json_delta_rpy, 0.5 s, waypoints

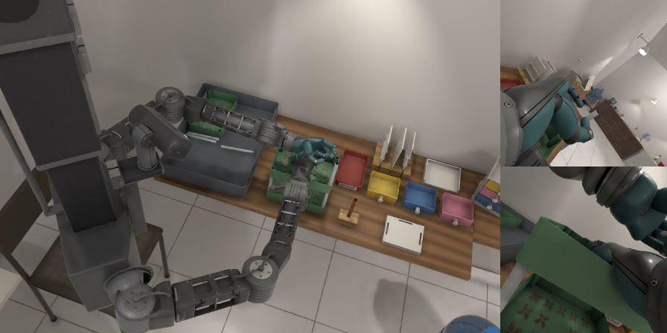R 719 138 112, 34 40 -85, 55 65 52, 30, tips 55 104 75, 27 143 97, 4 154 102, -18 145 97. L 748 36 276, 18 -98 -8, -98 -18 0, 13, tips 17 -27 106, 18 -67 108, 6 -44 74, -10 -40 66. Base. Camera 61 -747 1500, 28 55 -79, 92 -38 6

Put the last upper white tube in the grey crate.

{"right": {"position": {"x": -8.3, "y": -1.6, "z": -26.9}, "rotation": {"roll": 0.4, "pitch": 0.6, "yaw": 0.2}, "grip": 0.16, "index": {"index_x": -1.0, "index_y": -9.6, "index_z": 10.1}, "middle": {"middle_x": 0.5, "middle_y": -1.8, "middle_z": 2.2}, "ring": {"ring_x": 0.3, "ring_y": -5.0, "ring_z": 5.8}}, "left": {"position": {"x": 3.2, "y": -9.2, "z": -4.4}, "rotation": {"roll": -1.4, "pitch": -0.7, "yaw": -0.5}, "thumb": {"thumb_x": -0.1, "thumb_y": 0.2, "thumb_z": 0.0}, "index": {"index_x": 0.0, "index_y": 0.3, "index_z": -0.7}, "middle": {"middle_x": 0.0, "middle_y": 0.4, "middle_z": -0.7}, "ring": {"ring_x": 0.0, "ring_y": 0.0, "ring_z": 0.1}}, "base": {"forward": 0.0, "left": -0.1, "turn_left": 0.0}}
